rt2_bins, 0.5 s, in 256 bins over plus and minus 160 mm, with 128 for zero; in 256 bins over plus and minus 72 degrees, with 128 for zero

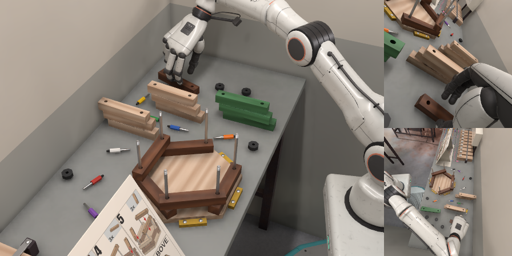R 646 -431 61, 12 -8 -99, 53 85 0, 45, tips 21 33 177, 34 99 178, 9 100 178, -14 57 94, -30 55 84. Base. Camera 424 879 969, 11 -75 -65, -99 -15 0

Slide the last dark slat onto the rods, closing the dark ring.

0 128 129 128 128 128 128 170 128 128 128 128 128 128 128 128 128 128 128 128 128 128 128 128 128 128
